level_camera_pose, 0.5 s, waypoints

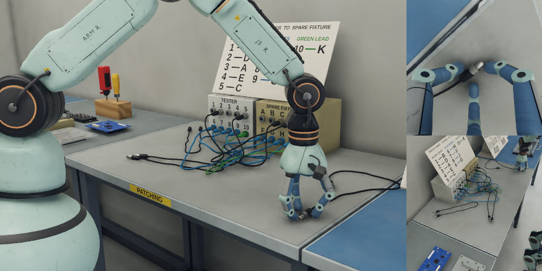R 194 399 848, 0 100 0, -92 0 39, 37, tips 0 -27 147, 23 13 146, -23 13 147. Base. Camera 415, -1 26 97, 100 4 0
R548600462500600500408500539037t500500500i500500500m500500500 B500500500

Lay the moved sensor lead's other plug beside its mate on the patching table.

R549596462500600500408500539036i499500500m501500500
